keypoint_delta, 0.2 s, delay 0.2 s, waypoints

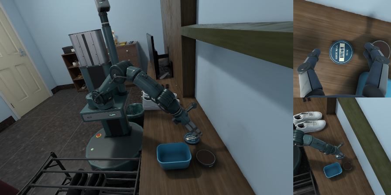R 155 473 505, 53 85 4, 22 -9 -97, 93, tips 0 -54 123, 10 53 123, -10 53 123. Camera 544, -7 47 88, 99 15 0

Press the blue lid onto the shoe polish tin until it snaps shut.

R496502495508491513510497504t500500500i500501500m500501500
